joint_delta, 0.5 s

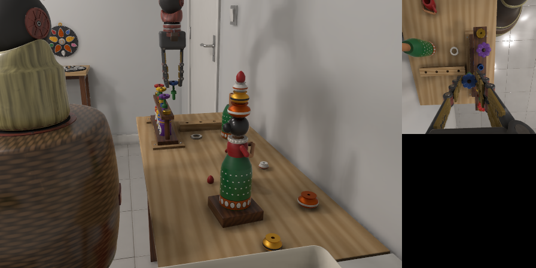R joints -56 28 27 75 0 49 -34, 399 553 203, 1 0 -100, -100 -1 -1, 36. Torso joints 257. Camera 238 -721 450, 19 92 -34, 98 -20 1

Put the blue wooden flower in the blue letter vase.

R476455519552502481523491
